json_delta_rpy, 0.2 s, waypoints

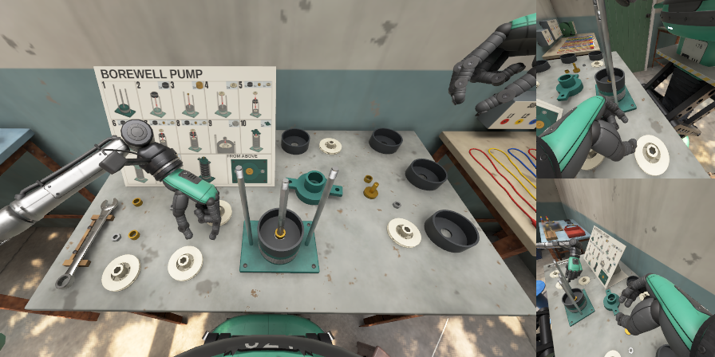R 401 -293 314, -31 45 -84, 82 57 1, 16, tips 15 31 124, 24 62 125, 7 62 125, -10 40 66, -21 39 59. L 307 141 65, -56 1 -83, 2 100 0, 20, tips 15 -22 124, 15 -71 125, 7 -43 74, -10 -40 66, -21 -39 59. Base. Head 0 45. Camera 125 0 472, 63 0 -78, 0 -100 0

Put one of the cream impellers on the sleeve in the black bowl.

{"right": {"position": {"x": 0.1, "y": 0.8, "z": -0.7}, "grip": 0.16, "thumb": {"thumb_x": -0.1, "thumb_y": 0.1, "thumb_z": 0.0}, "index": {"index_x": 0.0, "index_y": 0.1, "index_z": 0.0}, "ring": {"ring_x": -0.1, "ring_y": 0.0, "ring_z": 0.5}, "little": {"little_x": -0.5, "little_y": -0.1, "little_z": -0.9}}, "left": {"position": {"x": -34.1, "y": 41.9, "z": -16.0}, "rotation": {"roll": -0.1, "pitch": -0.5, "yaw": 0.5}, "thumb": {"thumb_x": 0.1, "thumb_y": 0.2, "thumb_z": 0.0}, "index": {"index_x": 0.8, "index_y": -0.5, "index_z": 0.0}, "middle": {"middle_x": 0.0, "middle_y": 0.0, "middle_z": 0.1}, "ring": {"ring_x": -0.1, "ring_y": -0.2, "ring_z": 0.4}, "little": {"little_x": -0.7, "little_y": -1.0, "little_z": -0.4}}, "base": {"forward": -0.3, "left": -0.4, "turn_left": 0.0}, "head": {"pan": -0.1, "tilt": -0.1}}
